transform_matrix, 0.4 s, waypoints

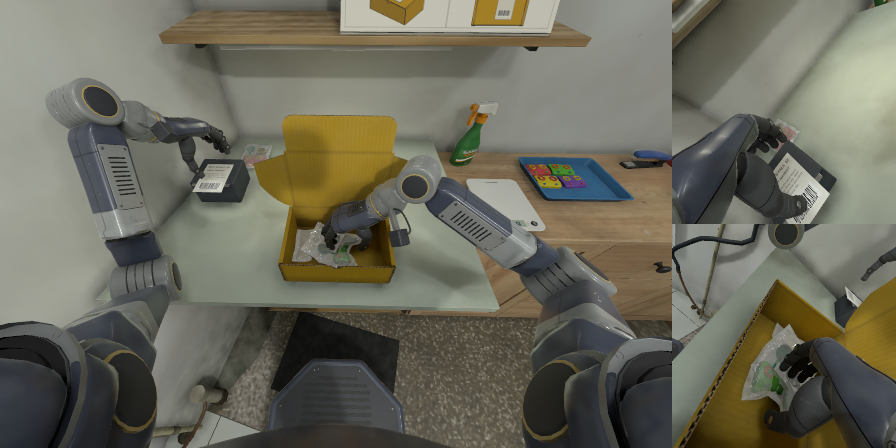R 385 -18 34, 0 0 -100, 11 99 0, 52, tips 15 14 124, 21 82 125, 4 80 125, -13 81 122, -27 80 112. L 550 316 148, 13 -6 -99, -90 41 -14, 74, tips 14 -2 124, 21 -91 125, 4 -91 125, -12 -92 122, -28 -93 108. Base. Camera 73 2 511, 62 1 -79, 2 -100 0
right matrix: -0.994 0.110 0.002 0.385 0.110 0.994 -0.003 -0.018 -0.002 -0.003 -1.000 0.034; gripper: 0.052; thumb: 0.015 0.014 0.124; index: 0.021 0.082 0.125; middle: 0.004 0.080 0.125; ring: -0.013 0.081 0.122; little: -0.027 0.080 0.112
left matrix: -0.417 -0.900 0.127 0.550 -0.909 0.413 -0.058 0.316 0.000 -0.139 -0.990 0.148; gripper: 0.074; thumb: 0.014 -0.002 0.124; index: 0.021 -0.091 0.125; middle: 0.004 -0.091 0.125; ring: -0.012 -0.092 0.122; little: -0.028 -0.093 0.108
base: 0.000 0.000 0.000

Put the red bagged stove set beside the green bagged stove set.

right matrix: -0.993 0.122 0.003 0.385 0.122 0.993 -0.005 -0.020 -0.004 -0.005 -1.000 0.082; index: 0.021 0.081 0.125; little: -0.027 0.084 0.110
left matrix: -0.240 -0.967 0.085 0.617 -0.971 0.239 -0.028 0.308 0.007 -0.089 -0.996 0.135; thumb: 0.015 -0.002 0.124
